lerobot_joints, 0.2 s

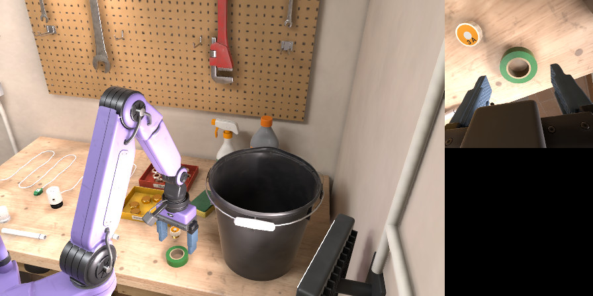R joints 1 -30 25 131 0 28 0, 368 133 64, -5 -3 -100, 50 -87 0, 85. Camera 98 -539 796, 45 73 -52, 85 -52 0
{"j1.pos": 0.5, "j2.pos": -30.5, "j3.pos": 24.8, "j4.pos": 130.7, "j5.pos": -0.2, "j6.pos": 27.5, "j7.pos": 0.5, "grip.pos": 90}

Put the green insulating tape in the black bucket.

{"j1.pos": 0.5, "j2.pos": -30.6, "j3.pos": 26.2, "j4.pos": 131.2, "j5.pos": -0.3, "j6.pos": 25.6, "j7.pos": 0.6, "grip.pos": 90}
